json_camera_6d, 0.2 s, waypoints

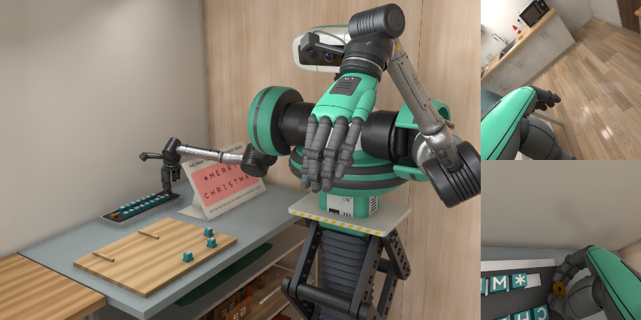R -281 117 1993, 3 96 29, -25 -27 93, 17, tips 17 30 124, 23 61 124, 6 62 125, -10 42 57, -22 41 51. L 129 13 737, 3 95 30, 61 -25 75, 96, tips 15 12 123, 21 -106 124, 4 -106 125, -13 -107 122, -28 -104 102. Base. Camera 728, -3 -96 -29
{"right": {"position": [-0.281, 0.117, 1.993], "rotation": [-0.968, 0.100, -0.229, -0.248, -0.274, 0.929], "gripper": 0.017, "thumb": [0.017, 0.030, 0.124], "index": [0.023, 0.061, 0.124], "middle": [0.006, 0.062, 0.125], "ring": [-0.010, 0.042, 0.057], "little": [-0.022, 0.041, 0.051]}, "left": {"position": [0.129, 0.013, 0.737], "rotation": [-0.794, -0.157, 0.587, 0.607, -0.254, 0.753], "gripper": 0.096, "thumb": [0.015, 0.012, 0.123], "index": [0.021, -0.106, 0.124], "middle": [0.004, -0.106, 0.125], "ring": [-0.013, -0.107, 0.122], "little": [-0.028, -0.104, 0.102]}, "base": [0.000, 0.000, 0.000]}

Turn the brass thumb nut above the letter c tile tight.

{"right": {"position": [-0.280, 0.120, 1.994], "rotation": [-0.984, 0.086, -0.153, -0.171, -0.279, 0.945], "gripper": 0.016, "thumb": [0.016, 0.029, 0.124], "index": [0.023, 0.062, 0.124], "middle": [0.006, 0.063, 0.125], "ring": [-0.010, 0.041, 0.058], "little": [-0.021, 0.040, 0.052]}, "left": {"position": [0.129, 0.013, 0.738], "rotation": [-0.794, -0.156, 0.587, 0.607, -0.255, 0.753], "gripper": 0.096, "thumb": [0.015, 0.012, 0.123], "index": [0.021, -0.106, 0.124], "middle": [0.004, -0.106, 0.125], "ring": [-0.013, -0.107, 0.122], "little": [-0.028, -0.104, 0.102]}, "base": [0.000, 0.000, 0.000]}
